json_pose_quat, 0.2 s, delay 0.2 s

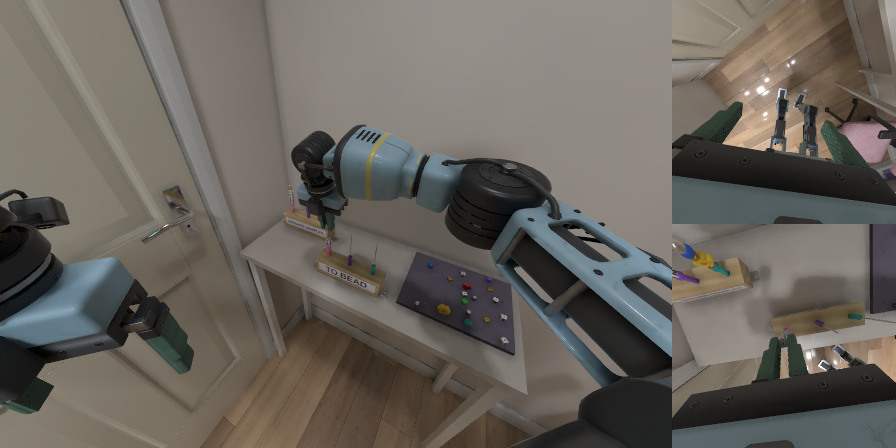R 663 -122 978, 16 -14 -98, -68 -74 0, 11. L 329 160 1097, 0 0 -100, 0 -100 0, 110. Base. Camera 194 -22 1335, 78 -20 -60, -25 -97 0
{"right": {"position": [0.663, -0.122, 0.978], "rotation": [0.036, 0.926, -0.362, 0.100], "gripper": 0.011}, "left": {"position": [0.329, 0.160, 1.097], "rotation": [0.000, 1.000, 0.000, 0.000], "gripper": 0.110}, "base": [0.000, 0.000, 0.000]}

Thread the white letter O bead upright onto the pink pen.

{"right": {"position": [0.663, -0.123, 0.968], "gripper": 0.007}}
